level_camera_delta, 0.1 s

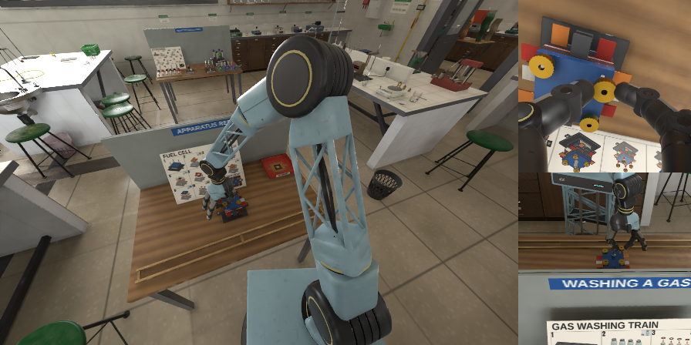R -173 734 484, 0 100 0, -84 0 -54, 19, tips 0 -23 175, 30 95 176, 0 20 178, -30 95 177. Camera 1644, 0 73 69, 100 0 0

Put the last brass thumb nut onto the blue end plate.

R502502500500500500485t500507498i500500500m500489496r500500500
